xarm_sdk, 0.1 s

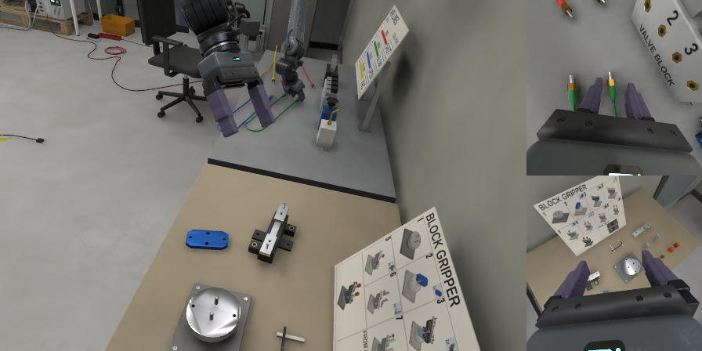R 414 -508 1241, 64 -31 -70, -26 -95 18, 94. L 229 479 849, 21 59 -78, 94 -35 0, 42. Base. Camera 625 -1010 1556, -25 75 -62, 90 41 13
right.set_servo_cartesian([414.3, -508.0, 1240.7, 165.4, -43.3, -5.3])
right.set_gripper_position(850)
left.set_servo_cartesian([228.7, 479.5, 848.9, -179.8, -38.5, 69.6])
left.set_gripper_position(378)
base.move(0.0, 0.0, 0.0)

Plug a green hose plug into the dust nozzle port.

right.set_servo_cartesian([414.2, -507.9, 1240.5, 165.5, -43.3, -5.3])
left.set_servo_cartesian([228.8, 479.5, 839.9, -179.8, -38.5, 69.6])
base.move(-0.1, 0.1, 0.0)
